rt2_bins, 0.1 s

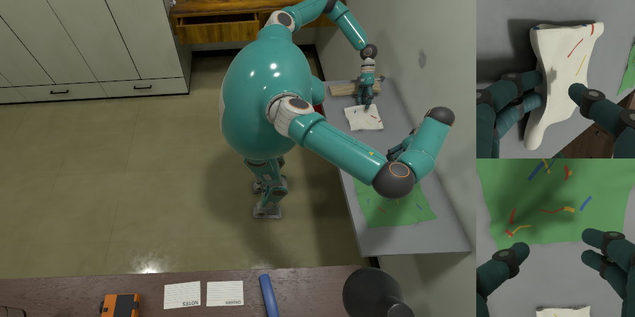R 447 -277 971, -1 0 -100, -100 0 1, 50, tips 0 -34 146, 12 33 147, -12 33 147. L 446 89 873, 1 -68 -73, 2 -73 68, 24, tips 0 21 146, 12 -20 147, -12 -20 146. Base. Camera -124 -782 1840, -3 53 -85, 100 -2 -5

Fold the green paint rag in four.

0 128 128 128 128 128 128 155 128 128 128 128 128 128 128 128 128 128 132 129 129 128 128 206 128 128 128 128 128 128 128 128 128 128 128 128
